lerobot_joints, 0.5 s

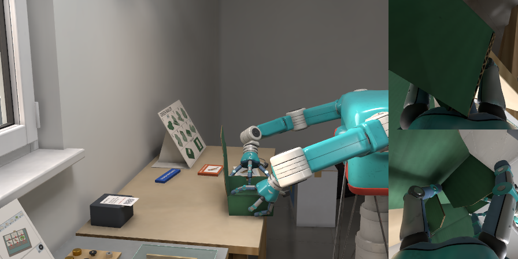R joints 60 46 -62 91 103 -56 -52, 475 -81 797, -6 67 -74, -6 74 67, 91, tips 0 -36 123, 87 0 115, 0 68 123, -88 0 114. L joints 68 50 -88 127 24 -77 100, 447 152 779, 63 -8 -77, -77 3 -63, 96, tips 0 27 121, 24 0 123, 0 -82 117, -1 0 118. Torso joints 368. Base. Camera 280 1746 1410, 22 -95 -21, -98 -22 -1
{"right_j1.pos": 59.6, "right_j2.pos": 45.6, "right_j3.pos": -62.4, "right_j4.pos": 90.7, "right_j5.pos": 103.3, "right_j6.pos": -55.8, "right_j7.pos": -52.5, "right_grip.pos": 72, "right_thumb_x.pos": 0.0, "right_thumb_y.pos": -36.4, "right_thumb_z.pos": 123.0, "right_index_x.pos": 86.6, "right_index_y.pos": 0.0, "right_index_z.pos": 115.0, "right_middle_x.pos": 0.0, "right_middle_y.pos": 68.0, "right_middle_z.pos": 123.0, "right_ring_x.pos": -88.5, "right_ring_y.pos": 0.0, "right_ring_z.pos": 114.2, "left_j1.pos": 68.2, "left_j2.pos": 49.9, "left_j3.pos": -88.1, "left_j4.pos": 127.0, "left_j5.pos": 24.4, "left_j6.pos": -77.3, "left_j7.pos": 100.4, "left_grip.pos": 76, "left_thumb_x.pos": 0.0, "left_thumb_y.pos": 27.5, "left_thumb_z.pos": 121.4, "left_index_x.pos": 23.5, "left_index_y.pos": 0.0, "left_index_z.pos": 123.0, "left_middle_x.pos": 0.0, "left_middle_y.pos": -81.6, "left_middle_z.pos": 116.5, "left_ring_x.pos": -0.6, "left_ring_y.pos": 0.0, "left_ring_z.pos": 118.5, "t1.pos": 367.6, "forward.pos": 0.0, "left.pos": 0.0, "turn_left.pos": 0.0}

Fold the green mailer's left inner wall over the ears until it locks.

{"right_j1.pos": 59.7, "right_j2.pos": 45.5, "right_j3.pos": -62.6, "right_j4.pos": 90.8, "right_j5.pos": 103.1, "right_j6.pos": -55.6, "right_j7.pos": -52.1, "right_grip.pos": 72, "right_thumb_x.pos": 0.0, "right_thumb_y.pos": -36.6, "right_thumb_z.pos": 123.0, "right_index_x.pos": 80.5, "right_index_y.pos": 0.0, "right_index_z.pos": 120.0, "right_middle_x.pos": 0.0, "right_middle_y.pos": 68.4, "right_middle_z.pos": 123.3, "right_ring_x.pos": -76.5, "right_ring_y.pos": 0.0, "right_ring_z.pos": 121.8, "left_j1.pos": 68.0, "left_j2.pos": 49.5, "left_j3.pos": -88.4, "left_j4.pos": 126.7, "left_j5.pos": 23.9, "left_j6.pos": -77.3, "left_j7.pos": 100.5, "left_grip.pos": 75, "left_thumb_x.pos": 0.0, "left_thumb_y.pos": 27.2, "left_thumb_z.pos": 121.4, "left_index_x.pos": 21.6, "left_index_y.pos": 0.0, "left_index_z.pos": 122.5, "left_middle_x.pos": 0.0, "left_middle_y.pos": -80.6, "left_middle_z.pos": 117.1, "left_ring_x.pos": 10.3, "left_ring_y.pos": 0.0, "left_ring_z.pos": 111.5, "t1.pos": 367.4, "forward.pos": 0.0, "left.pos": 0.0, "turn_left.pos": 0.0}
